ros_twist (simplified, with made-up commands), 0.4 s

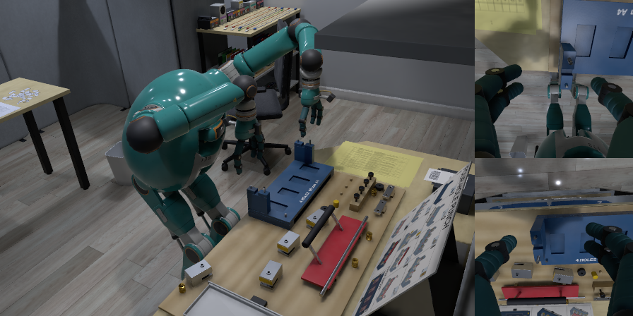R 428 -186 187, -1 0 -100, 0 100 0, 80, tips 0 -53 146, 12 44 147, -12 44 147. L 489 121 176, 0 0 -100, -1 -100 0, 80, tips 0 53 146, 12 -45 147, -12 -45 147. Base. Camera 1028 -1084 852, -50 70 -52, 84 54 -7

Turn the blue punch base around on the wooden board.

right_twist: {linear: {x: 0.140, y: -0.078, z: -0.098}, angular: {x: 0.00, y: 0.00, z: 0.00}}
right_gripper: {position: 0.053}
right_thumb: {thumb_x: 0.000, thumb_y: 0.026, thumb_z: 0.000}
right_index: {index_x: 0.000, index_y: -0.025, index_z: 0.000}
right_middle: {middle_x: 0.000, middle_y: -0.025, middle_z: 0.000}
left_twist: {linear: {x: 0.016, y: -0.048, z: -0.072}, angular: {x: 0.00, y: 0.00, z: 0.00}}
left_gripper: {position: 0.053}
left_thumb: {thumb_x: 0.000, thumb_y: -0.026, thumb_z: 0.000}
left_index: {index_x: 0.000, index_y: 0.025, index_z: 0.000}
left_middle: {middle_x: 0.000, middle_y: 0.025, middle_z: 0.000}
cmd_vel: {linear: {x: 0.000, y: 0.000}, angular: {z: 0.000}}
